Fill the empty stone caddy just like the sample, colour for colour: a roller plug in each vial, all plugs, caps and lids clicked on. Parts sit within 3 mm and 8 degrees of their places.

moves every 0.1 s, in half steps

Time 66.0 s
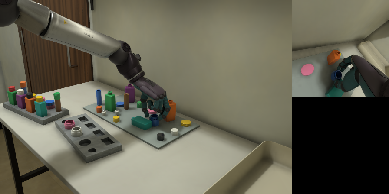C521 R508596453500600500597500474029t515524625i523568626m506568626r490541566l479539559e413506412

R500518496t500504500i500497500
R500502498t500503499i500496499m500499499
Rt501508498i499492498m500497498r500500498l500501498
Rt501514496i499491497m500495497r500500497l501500497
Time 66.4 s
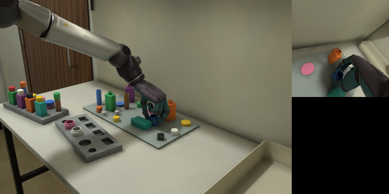C521 R508597453500600500597500474027t515524624i524566626m506567625r490541565l478539558e413507413

Rl501501497
Rt502515496i499491498m500493498r500500497l501501497
Rr500500497
Rl500500498
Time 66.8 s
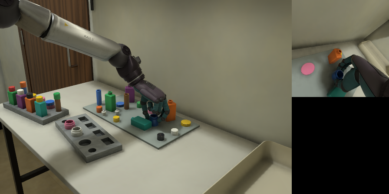C521 R508597453500600500597500474026t515525624i524566626m507567625r490541561l479540555e413507413

Rr500500497l500500498
R500486498
R500464498r500501497l500501498
R500432498
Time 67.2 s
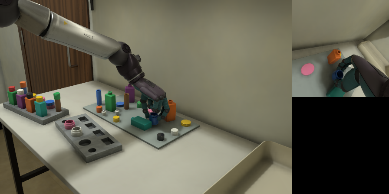C521 R508594453500600500597500474026t515525624i524566626m507567625r490541558l479541552e413506413

R500402498
R491390489r499501499l500501499
R471392477500498498500
R445414460500498496500
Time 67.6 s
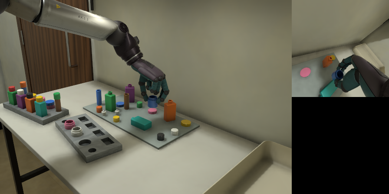C521 R506577452501600500597499474026t515525624i524566626m507567625r490542557l478542551e411500407

R419442444499496494500
R401468432497496492500
R390484427497494492500
R386494423497496492500
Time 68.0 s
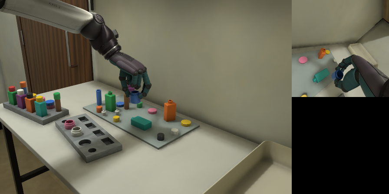C521 R490571442505600499597495477026t515525624i524566626m507567625r490542557l478542551e398490394

R386498423499496492500
R388506423499496492500
R388514423499494492500
R390528425497494492500
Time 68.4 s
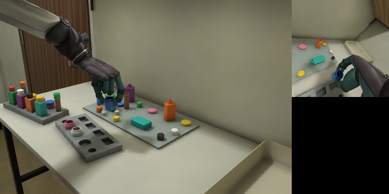C521 R472572429510599499597490480026t515525624i524566626m507566625r490542557l478542551e389482375

R394542428497494492500
R410562437497496492500
R432580452499496492500
R456584467
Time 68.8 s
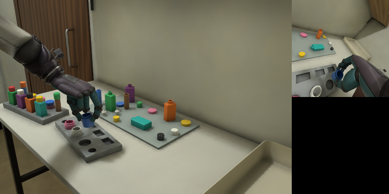C521 R458583420515599499597485482026t515525624i524566626m507566625r490542557l478542551e390480362

R476576483500498496500
R489556491
hold
hold
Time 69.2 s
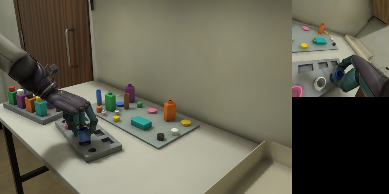C521 R456592419516599498597484483026t515525624i524566626m507566625r490542557l478542551e384482371

hold
hold
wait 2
Rt502514497i498490497r500501499
hold
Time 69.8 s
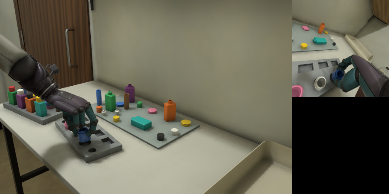C521 R456592419516599499597484483026t515525624i524566626m507566625r490543556l478542551e384482371

R502500500
hold
hold
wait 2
R501506496
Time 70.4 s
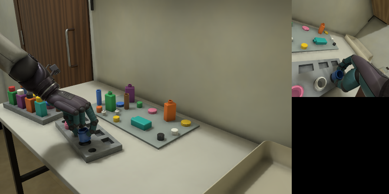C521 R456592419516599499597484483026t515525624i524566626m507566625r490543556l478542551e384482371

R501514494502498502500
R497514494
R494510497
R496506499503500506500
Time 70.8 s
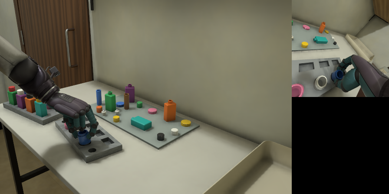C521 R455594418515599500597485484026t515525624i524566626m507566625r490543556l478542551e383482373

R500506498503500510500
R508508497504500518500
R510510497505500522500
R512514497505500522500
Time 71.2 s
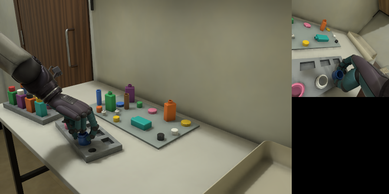C521 R456595418508600501598492483026t515525624i524566626m507566625r490543556l478542551e386482372

R510516497504500516500
R506512497501500510500t502515496m500495498
hold
hold
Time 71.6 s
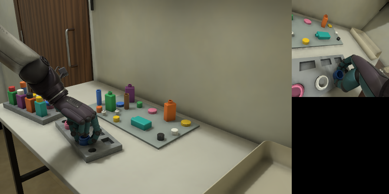C521 R456597418500600502599500483026t515525624i524566626m507566625r490543556l478542551e388482373

hold
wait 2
Rt501511498i499493498m500496499
R502498498t500504500i500498500m500499500
R502496498t500499500i500501500m500501500
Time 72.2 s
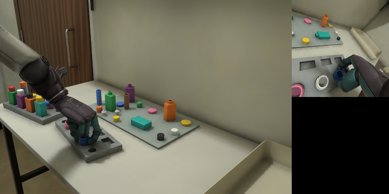C521 R456597418500600502599500483028t515524625i524566626m507567625r490543556l478542551e388482373

R502490498t500497500i500503500m500503500
R500470498t500495500i500505500m500505500
R500446498498500500500t500493500i500510500m500509500r500498504l501498502
R500420498t500496500i500507500m500507500r500499503l500499503
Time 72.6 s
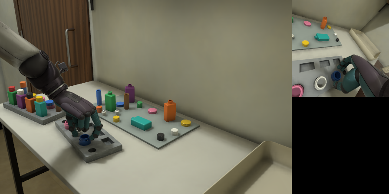C521 R456592418500600502599500483042t515518625i524574626m507574625r490542558l479541552e389481369

R500404498496500500500t500499500r500498507l501498506
R500412498l500499504
R500430498r500500504l500500503
R500458498498500500500r500500502l500500502
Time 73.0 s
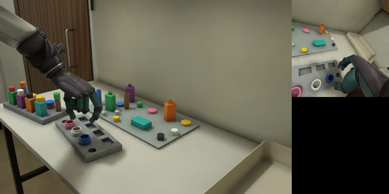C521 R456579418500600501599500483044t515518625i524576626m507576625r490541564l478540557e395479354

Rr500500502
hold
Rr500500501l501500501
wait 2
Rt500499500i499501500m500499500
Rt500493501i498509501m499491497
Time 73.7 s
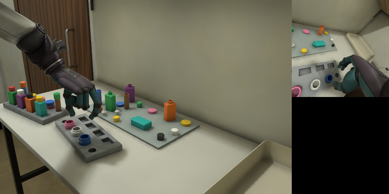C521 R456577418500600500599500483044t515518625i524576626m507576625r490540566l479539559e396478352

Rt500483501i496519501m498475479
Rt500475499i495524499m499469459
Rt500478497i494520496m501480461
Ri495510497m501495476
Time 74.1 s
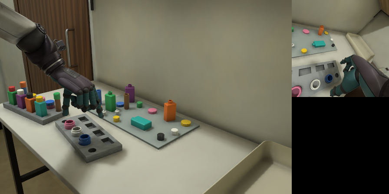C521 R456577418500600500599500483065t515494624i518602625m505544587r490540566l479539559e396478352

Rm501498491
Rm500499494
Rt500499500
hold
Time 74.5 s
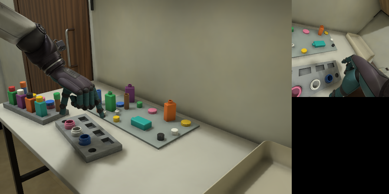C521 R456577418500600500599500483071t515488623i515605624m506543575r490540566l479539559e396478352

hold
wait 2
R514504516492488497500t500517502i500489502
R528510533485478496500
R540516549479468493500i500486501
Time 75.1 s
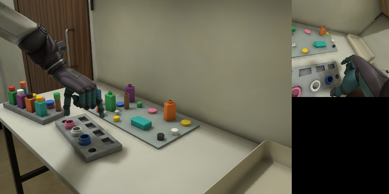C521 R458578420501600497599498488054t515501625i515596626m506543575r490540566l479539559e394479357

R545518555477464491500t500509499i500490499
R547518557475462491500t500509499i500491499e469524607
R549518556475460491500t500505500i500491500e478526601
R549520556475460491500t500505500
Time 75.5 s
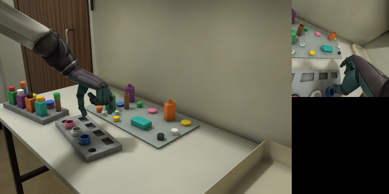C521 R466581429508598483599494509037t515511624i515583625m506543575r490540566l479539559e389482374

R549520556475460491500m500500499
R547520557475460491500t500508499i500493499m500500497r500500498l500500499
R547520555475460491500t501500500i500497500m500501500r500500501l500499500
R547520555475460491500t500499500i500501500r500500501
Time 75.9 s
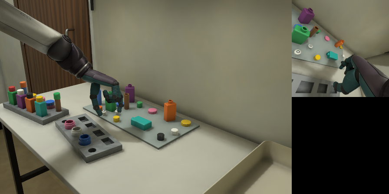C521 R474584439518594472594492532028t515517624i515576625m506543573r490540565l479539559e389487388

R547520555475460491500l500500501
R547522555475460491500
R547524553475460491500
R547526553475460491500
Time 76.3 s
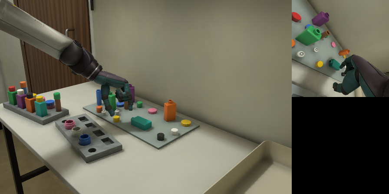C521 R482588448529588463584494553033t515514624i515579625m506544574r490540566l479539560e393492398

R545528551475460491500
R538532544479464493500
R528534533483470494500
R518526518489480495500
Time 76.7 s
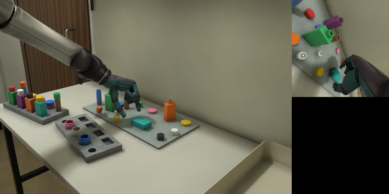C521 R489592455541581459571499570033t515514624i515579625m506544574r490540566l479539560e397497405

hold
hold
hold
hold
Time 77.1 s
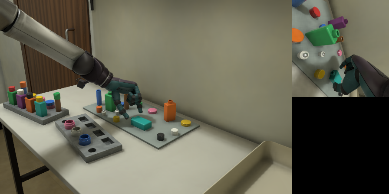C521 R490594457544580459568500573033t515514624i515579625m506544574r490540566l479539560e397499407

hold
R507510489
R514522482
R518530480
R518528482
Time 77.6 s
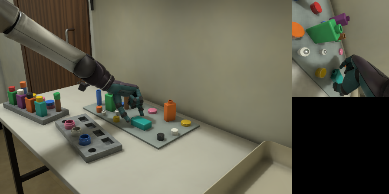C521 R492597455544580459568500573033t515514624i515579625m506544574r490540566l479539560e398500409

R512520486
R509512489
R505506493
hold
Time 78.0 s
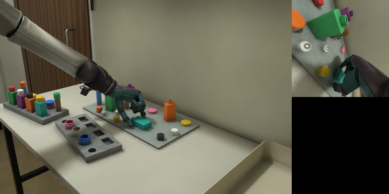C521 R493600453544580459568500573033t515514624i515579625m506544574r490540566l479539560e398502411

R501500496
hold
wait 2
Rt500507500i500494500
Rt500513500i500488500
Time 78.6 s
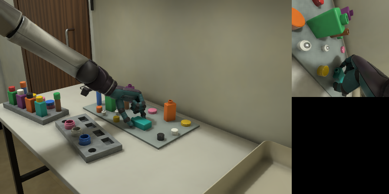C521 R493600453544580459568500573028t515517624i515576626m506544574r490540566l479539560e398502411

Rt500512500i500488500
Rt500502500i500497500
Rt501505499i501494498m500499498r500500498l500500498
Rt501511497i501488496m500500497r500500497l501500497
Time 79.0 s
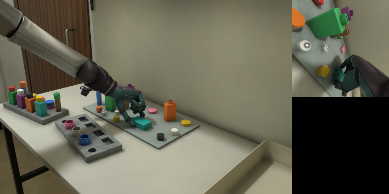C521 R493600453544580459568500573021t515522624i515571625m506544573r490540565l478539559e398502411

Rt501513497i501487497m500500497r500500497
Rt501515497i501486497m500500497r500500497l501501497
Rm500500497r500500497
Rm500500497r500500497l500500498
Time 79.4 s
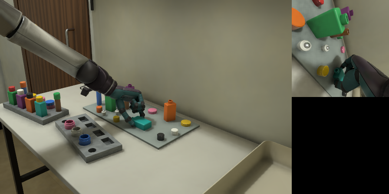C521 R493600453544580459568500573020t515523624i515570625m506544569r490540561l479540555e398502411

Rm500500497r500500497l500500498
hold
Rm500500497r500501497l500501498
R500494498
R500488498m500500497r500501498l500501498
R500460498
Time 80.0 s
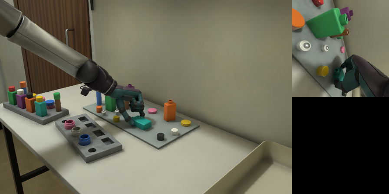C521 R493600453544580459568500573020t515523624i514570625m506544565r490541557l478541552e398502410

R500422496
R501410496507500505500t500514497m500501499r499501499l500501499
R503430494516502516500
R505464493523502525500
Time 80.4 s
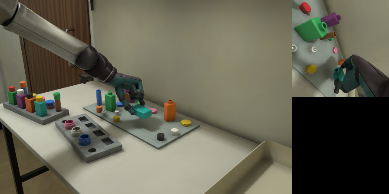C521 R493588453542582461568500573020t515523624i514570625m506545563r490542556l478542551e401494401

R507486493528500531500
R507492493530500535500
R505494491532500534500
R505494491534500534500
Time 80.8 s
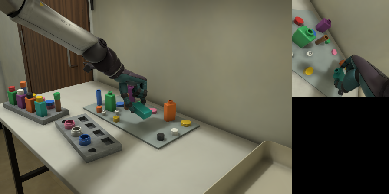C521 R494587453526593475569501573020t514523624i514570625m506545563r490542556l478542551e411489391

R505494491534500534500
R507494493532500534500
R507496491532500534500
R507496493532500534500
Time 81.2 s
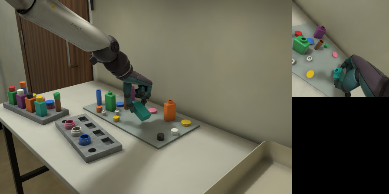C521 R494587453507599492568501573020t514523624i514570625m506545563r490542556l478542551e423487380

R507498491532500534500
R507498493532500534500
R507498491534500534500
R505498493534500534500
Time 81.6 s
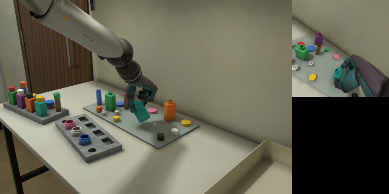C521 R494587453488599510568501573020t514523624i514570625m506545563r490542556l478542551e435489369

R505500491534500534500
R505500491532500534500
R507500491532500534500
R505500493532500534500
